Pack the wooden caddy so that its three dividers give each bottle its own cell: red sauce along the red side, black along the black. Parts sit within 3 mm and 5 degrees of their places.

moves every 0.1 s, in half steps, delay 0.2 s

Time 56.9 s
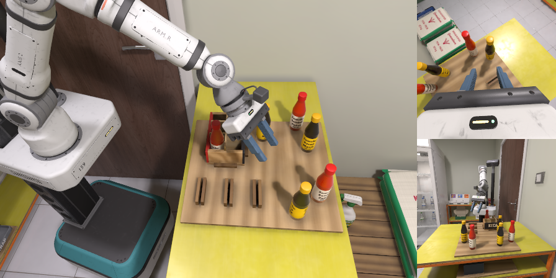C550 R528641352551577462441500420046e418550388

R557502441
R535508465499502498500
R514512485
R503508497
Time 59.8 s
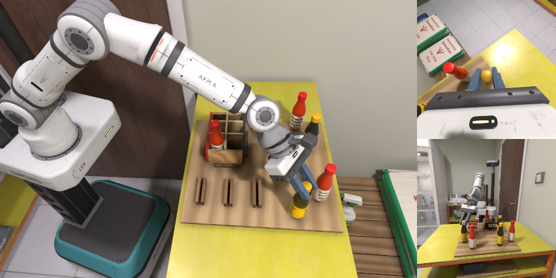C550 R547655336551576459438500421024e436568379

R491434511
R479424526500498500500
R462436550500496500500
R445458571500494500500
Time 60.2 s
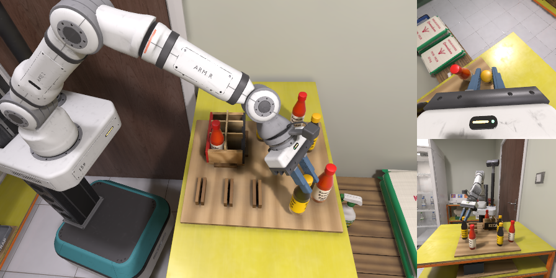C550 R545644338551576460438500421024e431562381

R436472582500494500500
R435474584500494500500
R434474583500494500500
R435474584500494500500
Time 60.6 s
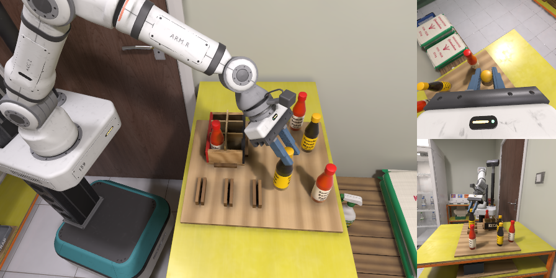C550 R533637353553576462442500419024e419551388

R435474584500494500500
R437474584501492502500
R436474582501492502500
R440476579500494500500
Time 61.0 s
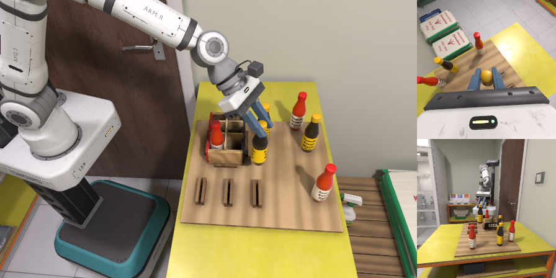C550 R518631372555576465446499416024e406542395

R448482567500496500500
R460490551500496500500
R476502531
R490510514
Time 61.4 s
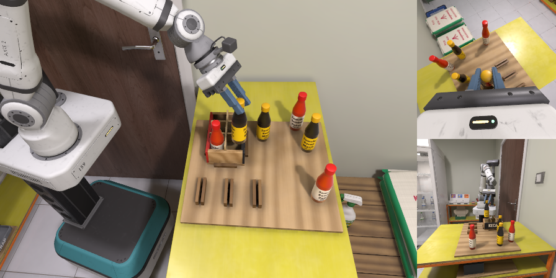C550 R508628385556576466449499414024e395537400

hold
hold
hold
hold
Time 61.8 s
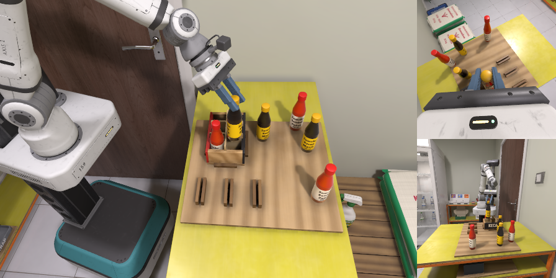C550 R507629386556576466449499414024e395537400

R500500500
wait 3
R497506499502500499500
R495514497
R495524497502498499500
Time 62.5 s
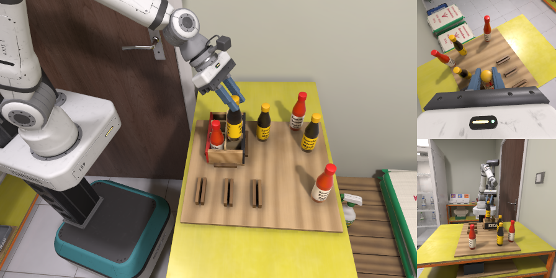C550 R507630386556576467449500414024e395537400

R498532501
R498546501
R498556501
R498562501
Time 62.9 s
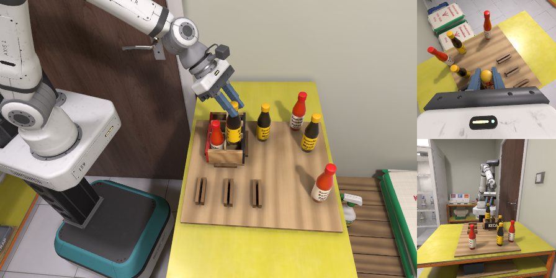C550 R507637385557576468450501413024e398538400

R498560501
R500548500
R498536501
R498522501
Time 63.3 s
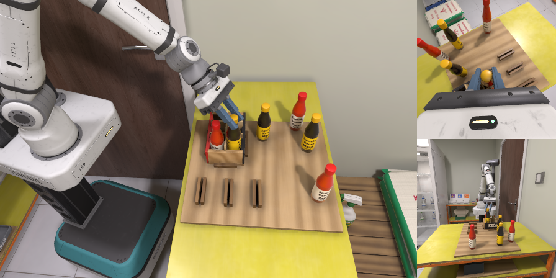C550 R507649385557576468450501413024e405541400

R498512501
R500504500
hold
R500500500
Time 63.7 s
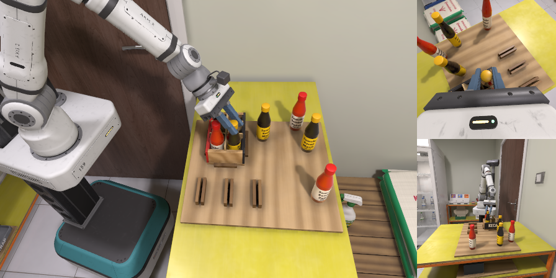C550 R507652385557576468450501413024e407542400

hold
R500502500500500500510
R500502500500500500508
hold
hold
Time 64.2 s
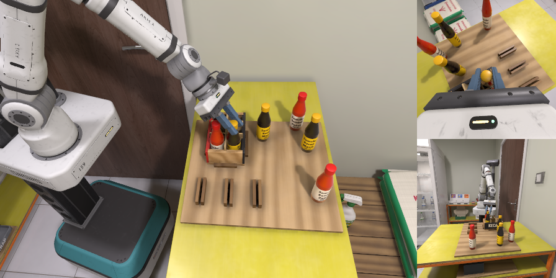C550 R507652385556576468450501414029e407542400

hold
hold
R500478500
R503458497500500500514
R522446484500502500500
